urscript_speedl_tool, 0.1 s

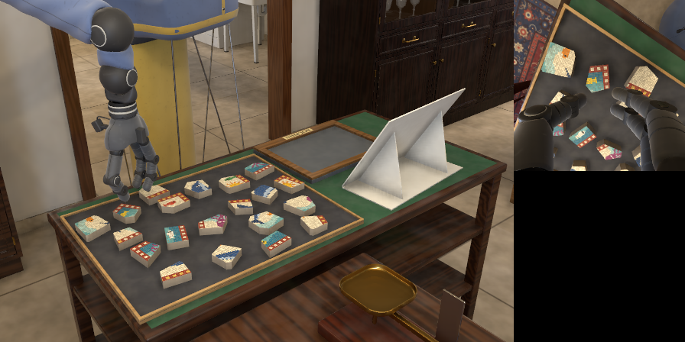R -295 618 1127, -1 100 0, 46 0 89, 39, tips 0 -32 177, 15 30 178, -15 30 178. Camera 710, -1 46 89, 100 2 0

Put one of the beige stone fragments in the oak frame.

speedl(in_tool([0.042, -0.008, 0.051, 0.00, 0.00, 0.00]), a=5)
rq_move(198)
set_thumb([0.000, 0.030, -0.010])
set_index([0.000, -0.020, -0.010])
set_middle([0.000, -0.020, -0.010])
